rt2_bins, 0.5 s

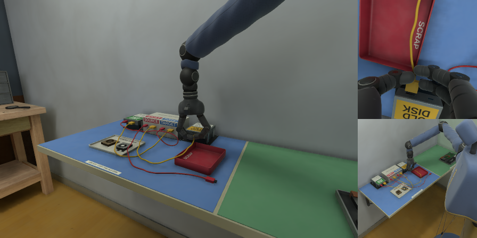R 645 -552 48, -1 -9 -100, 35 93 -9, 2, tips 0 -16 158, 15 2 158, -15 13 160. Base. Camera -88 -477 332, 97 -2 -26, -1 -100 2

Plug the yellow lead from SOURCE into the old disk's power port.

0 131 126 126 129 128 128 255 128 129 128 128 127 127 128 128 128 128 128 128
